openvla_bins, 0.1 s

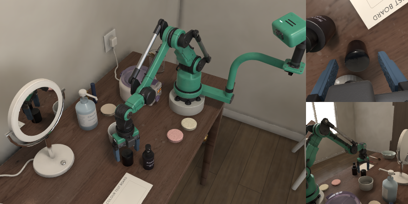R -86 165 1000, 0 76 65, -81 38 -45, 64. Camera 831, 0 -76 -65

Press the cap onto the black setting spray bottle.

128 132 132 128 128 128 215
